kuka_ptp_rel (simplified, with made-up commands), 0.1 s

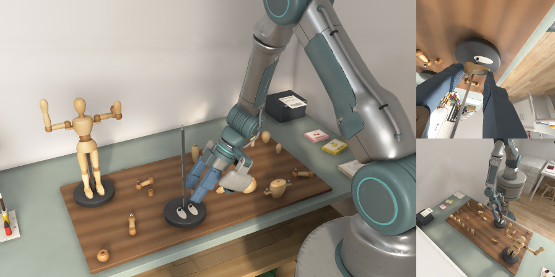R joints -17 44 118 72 36 -150, 455 272 88, -9 56 -83, -99 -17 -1, 44. Torso joints 269. Camera -488 465 844, 83 -20 -51, -23 -97 0

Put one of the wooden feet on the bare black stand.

PTP_REL {A1 -0.49, A2 0.62, A3 -0.03, A4 0.68, A5 -0.09, A6 -1.11}
GRIP(40.4)
